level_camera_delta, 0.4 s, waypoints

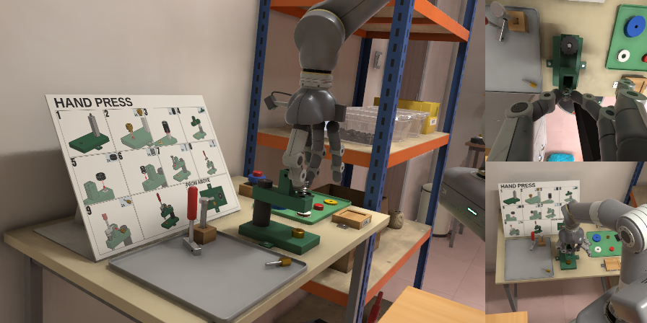R 140 200 839, 1 100 2, 58 -2 82, 13, tips 0 -19 175, 30 102 174, 0 18 177, -30 94 177. Camera 343, 2 21 98, 100 -9 0

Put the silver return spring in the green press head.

R501508499500500500487t500509497i500507495m500486495r500500500
